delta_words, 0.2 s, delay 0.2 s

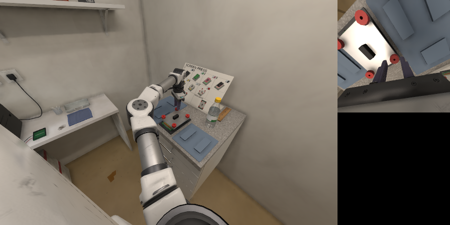R 58 469 634, 0 100 1, -34 -1 94, 35. Base. Camera 556, 0 64 77, 100 0 0

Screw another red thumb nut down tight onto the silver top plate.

R away 2 ccw 4 B500500500
